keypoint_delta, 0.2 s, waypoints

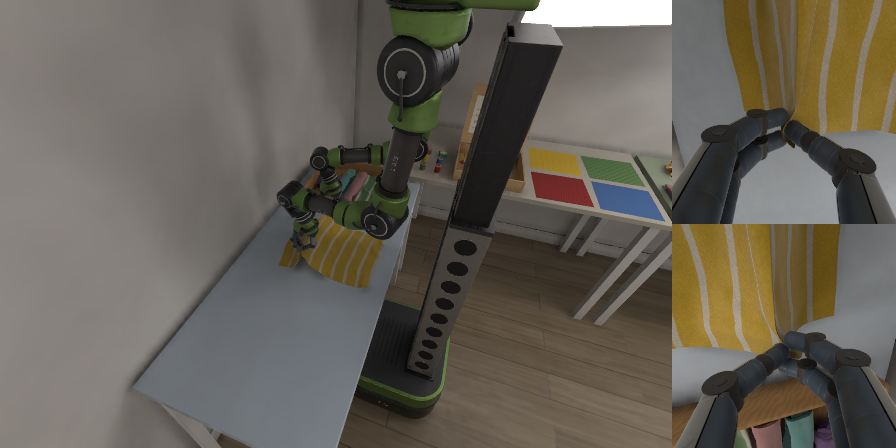R -46 857 1083, -22 97 8, -91 -23 35, 0, tips 0 -4 145, 12 9 147, -12 0 144. L -130 858 849, -21 97 9, 91 23 -35, 0, tips 0 9 145, 12 -5 146, -12 -3 146. Base. Camera 1760, 0 66 75, 100 0 0

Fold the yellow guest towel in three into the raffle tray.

R517454494463490513465483513t500525483i500477489m500488493 L514454494462490514464483514t500475486i500520489m500518490 B500500500
